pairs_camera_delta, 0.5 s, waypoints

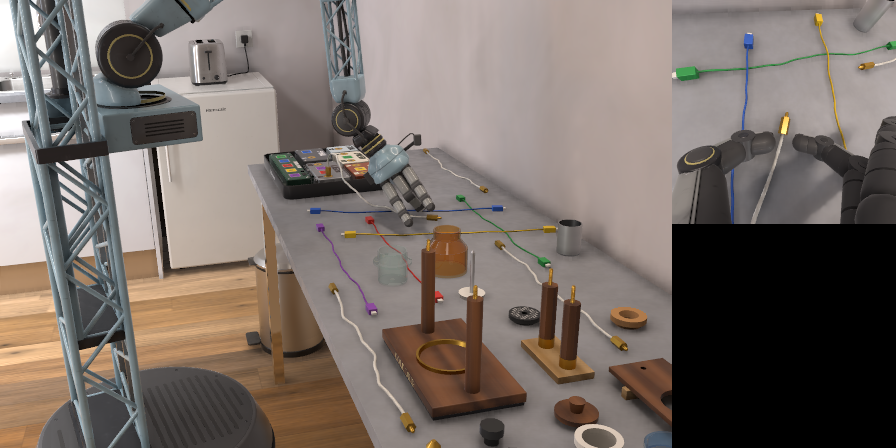R 210 -40 1790, 63 77 9, -13 22 -97, 20, tips 0 -23 158, 30 123 158, 0 20 160, -30 125 157. Base. Camera 599, -3 -94 -33

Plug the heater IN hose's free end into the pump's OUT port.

position x=+0 y=+24 z=+10 grip=+1 thumb thumb_x=+0 thumb_y=+0 thumb_z=+0 index index_x=+0 index_y=+1 index_z=-1 middle middle_x=+0 middle_y=+0 middle_z=+0 ring ring_x=+0 ring_y=+0 ring_z=+0 | base forward=+0 left=+0 turn_left=+0.0
